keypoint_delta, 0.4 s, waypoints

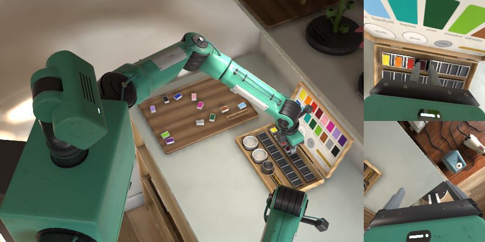R 217 1272 621, 0 100 0, -12 0 -99, 110. L 336 1465 1085, 18 98 7, 42 -1 -91, 22. Camera 1509, -3 77 64, 100 4 0

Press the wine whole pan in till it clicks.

R500500500 L526502501461504484461504484
